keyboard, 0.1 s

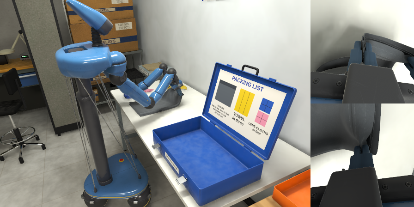R 163 743 1703, 30 94 15, 84 -33 43, 3. L 120 738 1829, 39 92 -1, 44 -19 -88, 8. Base. Camera 850, -3 43 90, 100 7 0

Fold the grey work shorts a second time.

R> a7 r8 s5 i1 l2 L> a7 r9 s4 i2 l2 x1
